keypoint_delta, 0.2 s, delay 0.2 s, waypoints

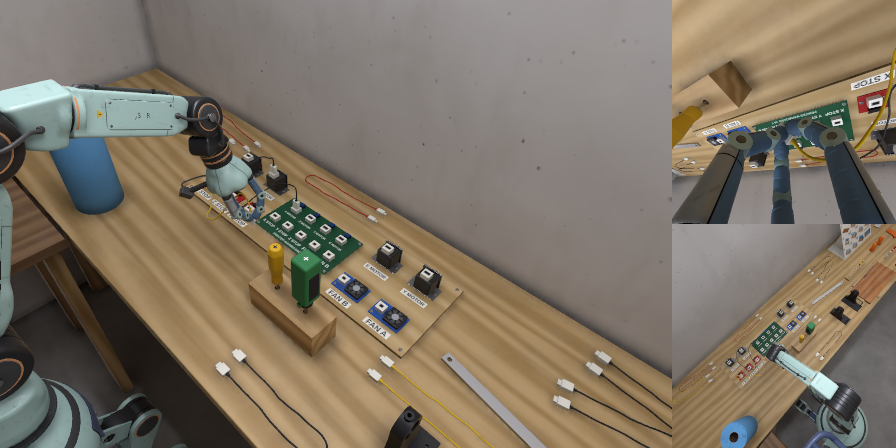R -164 676 735, 31 95 -3, 15 -2 99, 3, tips 0 -3 144, 12 3 146, -13 4 146. Base. Camera 1679, 3 69 73, 100 -4 0

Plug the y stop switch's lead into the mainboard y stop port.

R517498502499502522505494529t500507497i473493483m525493485 B500500500
